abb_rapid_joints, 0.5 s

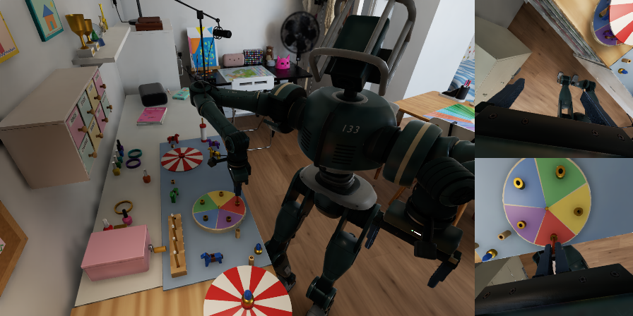R joints 100 60 -109 138 -94 80 -73, 304 -206 100, 0 0 -100, -50 -87 0, 7. L joints -16 120 31 122 -59 85 -138, 344 303 267, 0 0 -100, 0 -100 0, 110. Torso joints 415. Base. Camera 795 296 744, -57 -58 -58, -71 70 -1
T_ROB_R: MoveAbsJ [100.4,60.1,-109.0,137.8,-94.1,79.6,-72.8], vmax, fine, tool0;
T_ROB_R: g_MoveTo 6.9;
T_ROB_L: MoveAbsJ [-15.8,119.9,30.7,121.7,-59.3,84.8,-137.6], vmax, fine, tool0;
T_ROB_L: g_MoveTo 110.0;
Set_torso [414.6];
Set_base [0.0,0.0,0.0];

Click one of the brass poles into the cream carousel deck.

T_ROB_R: MoveAbsJ [101.2,60.5,-108.0,138.1,-92.5,80.5,-73.0], vmax, fine, tool0;
T_ROB_R: g_MoveTo 0.0;
T_ROB_L: MoveAbsJ [-15.7,119.8,30.6,121.7,-59.3,84.9,-137.6], vmax, fine, tool0;
